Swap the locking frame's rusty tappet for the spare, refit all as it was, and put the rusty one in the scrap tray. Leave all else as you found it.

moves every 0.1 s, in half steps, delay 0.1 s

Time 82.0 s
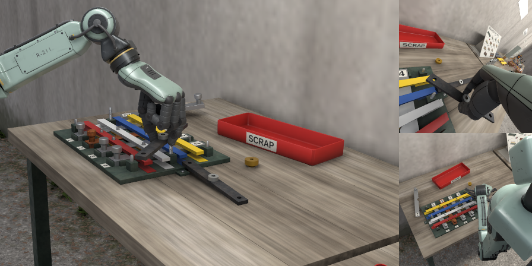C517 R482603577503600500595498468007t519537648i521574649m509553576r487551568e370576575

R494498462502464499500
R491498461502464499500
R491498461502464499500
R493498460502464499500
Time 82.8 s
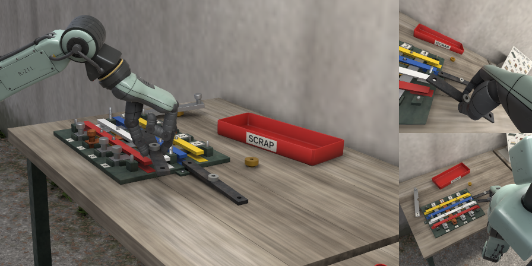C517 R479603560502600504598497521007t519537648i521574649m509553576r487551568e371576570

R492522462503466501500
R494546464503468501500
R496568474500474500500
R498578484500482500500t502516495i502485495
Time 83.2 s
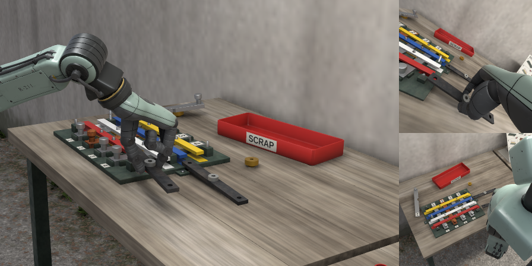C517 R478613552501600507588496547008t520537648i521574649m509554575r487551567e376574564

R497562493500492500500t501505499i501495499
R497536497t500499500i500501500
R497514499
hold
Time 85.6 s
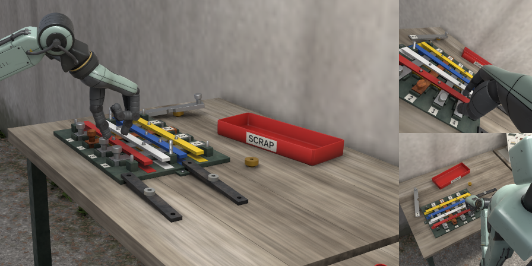C517 R453606606503600503586496550011t519535649i521577650m508552590r487548580e347576572

R462500588502498499500
R462502588
R462500588
R462500588500500500500
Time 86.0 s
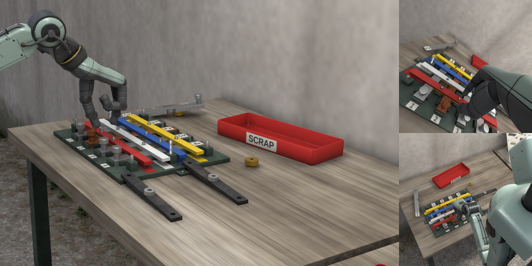C517 R444606626503600503586496551011t519535649i521577650m508552590r487548580e346576568

R462500590
R462502590
R464504583500498500500
R468512571
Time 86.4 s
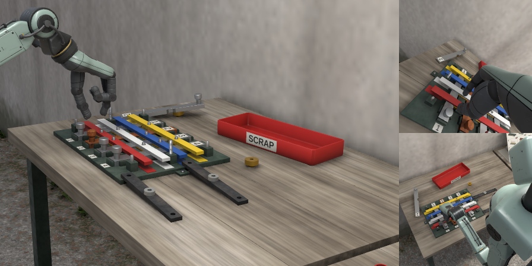C517 R436607645504600502586496551011t519535649i521577650m508552590r487548580e351576568

R480522547502500499500
R490530523
R496522506
R498508501
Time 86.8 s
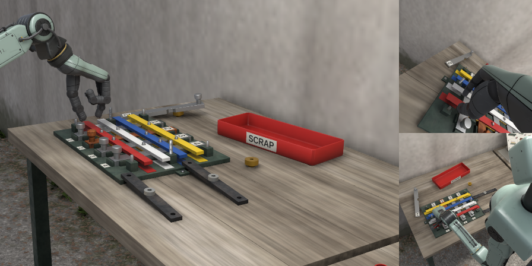C517 R433612652504600502586495551011t519535649i521577650m508552590r487548580e352576568

hold
hold
hold
R502512499
R502524499t500504500i500498500
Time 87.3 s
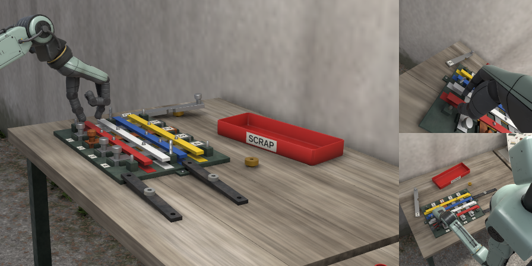C517 R433612652504600503586495551011t519535649i521577650m508552590r487548580e352576568

R501530502t500507500i500495500
R501528502
R500516500t500503499i500498499
R502506499t501508497i501493497m500500498r500500498
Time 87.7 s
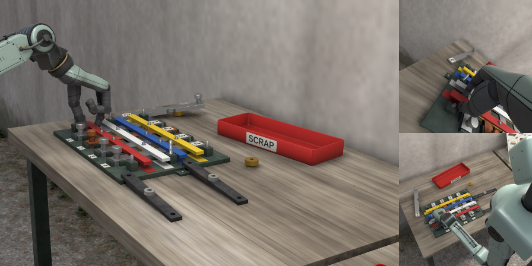C517 R433618652504600503586495551006t519539650i521575651m508552590r487548580e351576567

R502502499498500501500t501509497i501492498m500499496r500500496
Rt501511497i501490498
Rt501512497i502489497m500500496r500500496
R500498500t501513497i502489497m500500496r500500497
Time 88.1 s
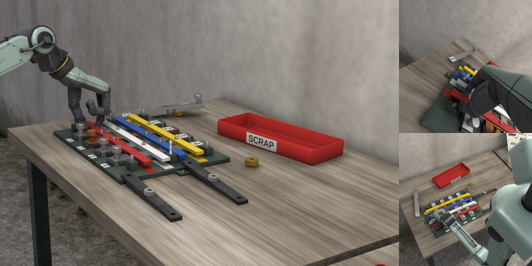C517 R433618652504600502586496551004t519539649i521573650m508552586r487549576e352576568

R500490500t501514496i502488496m500500496r500501497
R500478500
R500470500t502516495i502486495m500501497r500501497
R499472498
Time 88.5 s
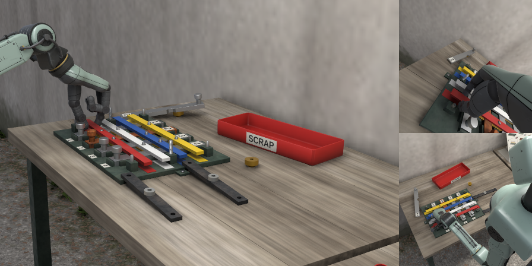C517 R433615652504600502586496551004t519540649i521573650m508552582r487550573e352576568

R494482496t502517495i503484495m500501497r500501497
R491496493t501514496i502487496r500501499
R491506495t500505499i500496499m500500501r500500501
R495508498t500499500i499500500
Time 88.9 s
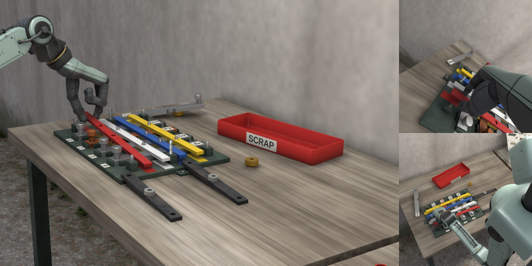C517 R432613651504600502586496551004t519540649i522574650m508553579r487551570e351576567

Ri500501500
R500502500t501499500
Ri500501500
Rt500497500i499503500
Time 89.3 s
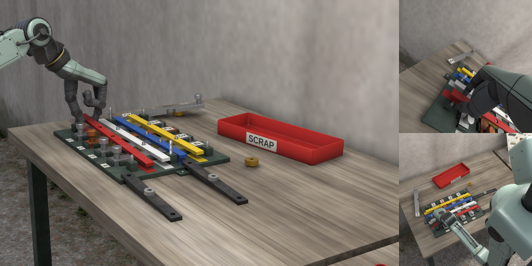C517 R431614651504600502586496551007t519538649i521575650m508553580r487550571e351576567

Rt500496500i499504500
Ri499502500
R500486500t500498500m500499504r500499504
R502470499m500499506r500499506
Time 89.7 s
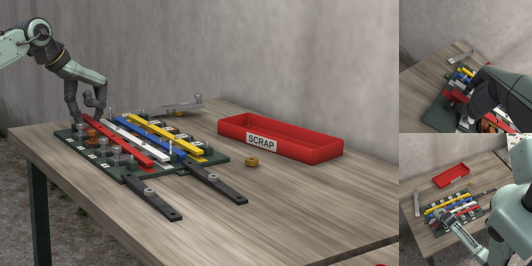C517 R431613651504600502586496551013t519534649i520579650m508553581r487550571e351576567

R504468494m500500506r500499506
R508472486m500499504r500499504
R521482470500498500500m500500503
R537494451500496500500r500500501
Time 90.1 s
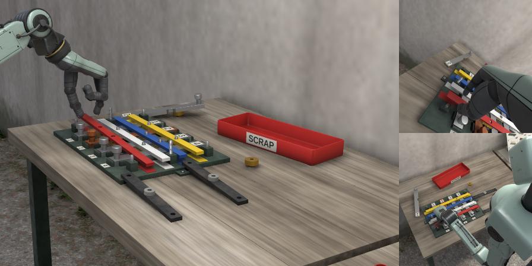C517 R432607649504600502586496551012t519534649i520579650m508552587r487549578e352576568

R545500435500496500500r500500501
R552500426500496500500m500501501
R554500423500496500500
R549500429499496498500
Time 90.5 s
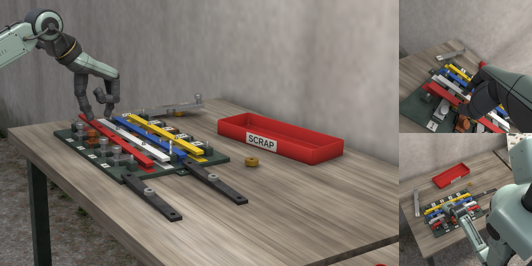C517 R443607634503600503584496554013t519534649i520579650m508552589r487548580e349576569

R538504444
R526510462500498500500
R514518482
R505526496
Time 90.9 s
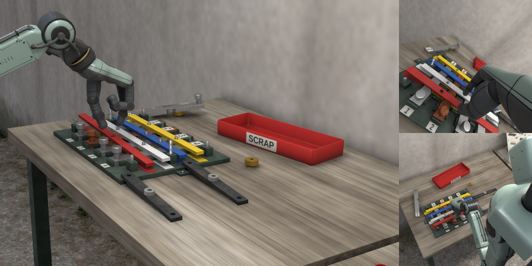C517 R451608623503600504583495556013t519534649i520579650m508553589r487548580e350576571

R500520500
R498508501
hold
hold
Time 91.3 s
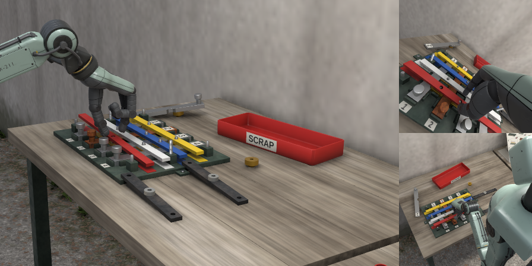C517 R451611623503600503583495556013t519534649i520579650m508553589r487548580e349576570

hold
R500508500499502498500
R497518499499504498500t500503500i500497500
R497522499498504501500t501506500i501494500
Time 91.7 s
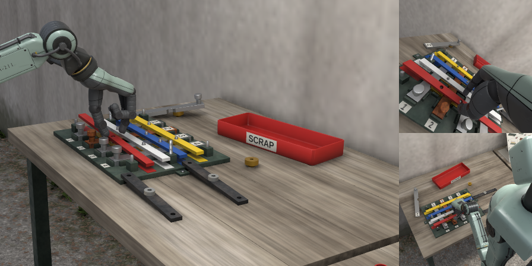C517 R451613623504600503583495555012t519534649i520578650m508553589r487548580e348576570

R497520499498504501500t501506500i501494500
R500512500t500502499i500498499
R500504500t501507498i501493498m500500499r500500499
Rt501515495i502486495m500499496r500500496
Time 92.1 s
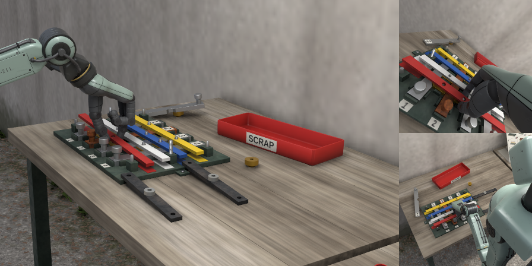C517 R451616623504600502584496553006t520538649i521573650m508553589r487548579e348576570

Rt502523492i504478492
R500498500t502524491i504477491m500500496r500500496
R500484500t502524491i504477491m500500496r500500497
R500468500m500500496r500500497
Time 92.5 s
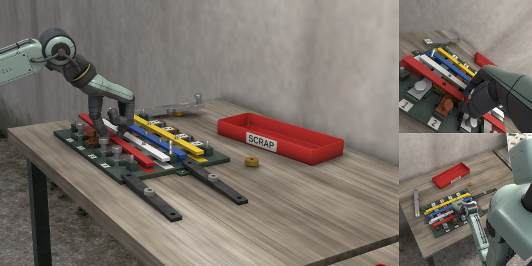C517 R451616622504600502584496553003t519540648i521573650m508552585r487548575e347576570

R501450502t503523492m500500496r500501497
R500440500m500500496r500501497
R504452494500506500500
R510476487500512500500m500500497r500501497
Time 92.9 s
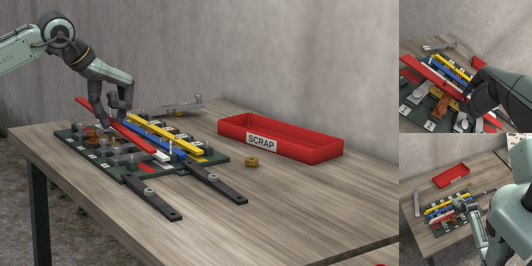C517 R451605622504600502585496552003t519540648i521572650m508552579r487549571e350576571

R515492479503520501500
R521496472503528501500m500501498r500501498
R525498466501534502500
R527498464501536502500m500501499r500502499
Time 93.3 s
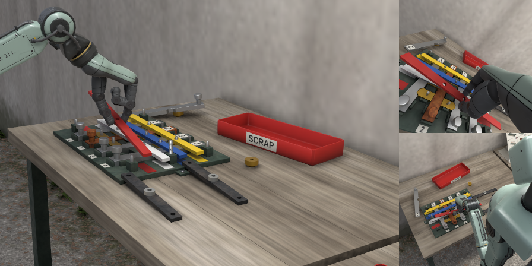C517 R456604616503600503594496534004t519540648i521573650m508553577r487551568e351576571

R526498462501538502500
R526498462500538500500
R528498463500536500500
R528498463501536502500
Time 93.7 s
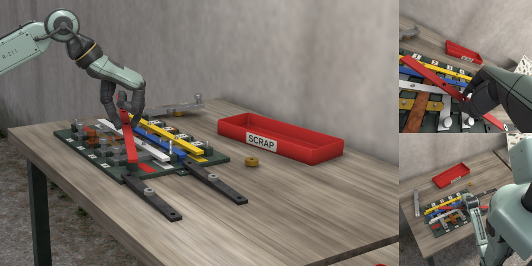C517 R462604608503600503600497506004t519540648i521573650m508554576r487552567e354577572

R527498464501538502500
R527498464501538502500
R527498464499536503500
R527498464499536503500
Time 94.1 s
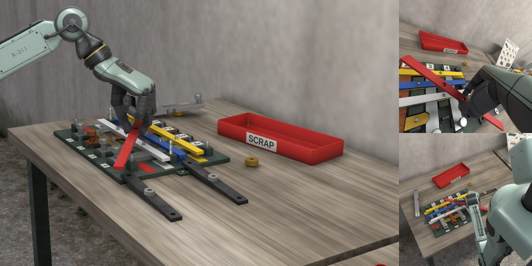C517 R468605600502600503597499477004t519540648i521573650m508554576r487552567e360577574

R527498464499536503500
R527498464499536503500
R527498464501536504500
R528496463501536504500
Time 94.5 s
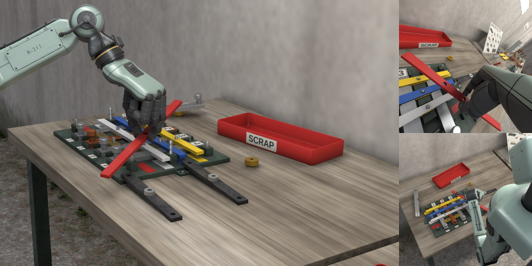C517 R474605592500600504587502451004t519540648i521573650m508554576r487552567e368576577

R528496461499538503500
R527498464499538503500
R527498464500536504500
R527498464500536504500
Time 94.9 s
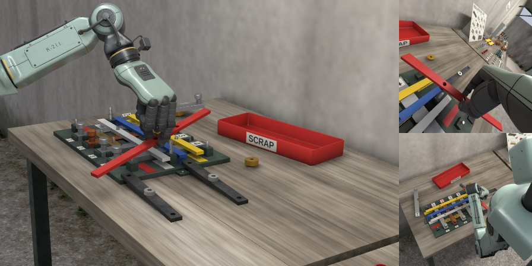C517 R480605583498600505569505428004t519540648i521573650m508554576r487552567e378574579

R525506466499532503500
R522518470499528503500
R513540480499520503500
R508560488499512503500t503518494i503482494
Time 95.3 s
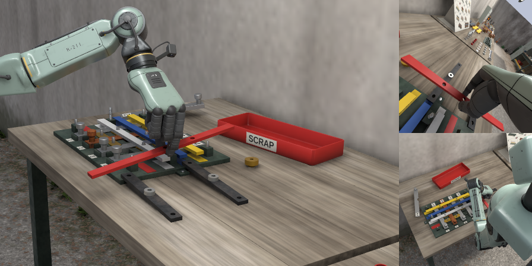C517 R485611577497600505552506415004t519540648i521573650m508554576r487552567e386572580

R502552495t501506498i501494498
R500530500t500499500i500501500
R498512501499500498500
Rt500499500
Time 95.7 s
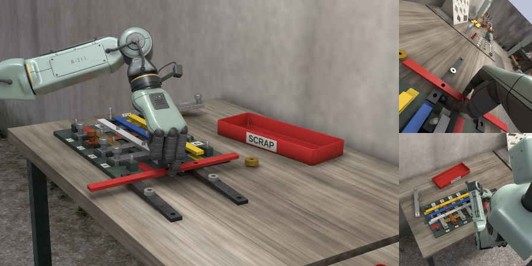C517 R485619576496600505550506414007t519538648i521575650m508554576r487552567e385572580

Ri500500499
Rt500497500i500502500
Rt500497500i500503500
R498498501
R500484500t500498500i499501500m500499505r500498504
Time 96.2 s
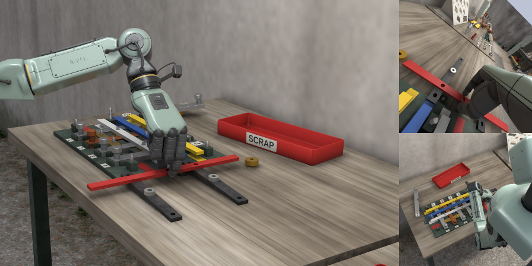C517 R485619576497600505550506414011t519535648i521577650m508554576r487552567e385572580

R500468500t500500501m499499514r500496513
R500458500500498500500t501504500i500497500m499499511r500497511
R499456503500496500500t500501500i500499500m500500507r500499507
R498470507500488500500
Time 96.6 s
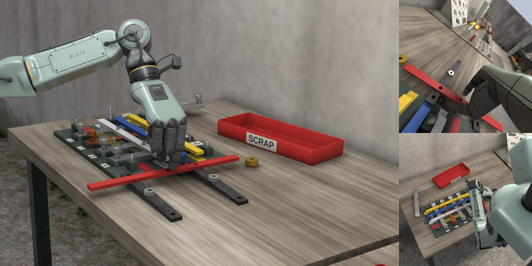C517 R485611576497600505551506414009t519536649i521577650m508552588r487548579e386572580

R498486512500478500500
R495494515502472499500t500499500
R494494517501468497500
R494496517501464497500
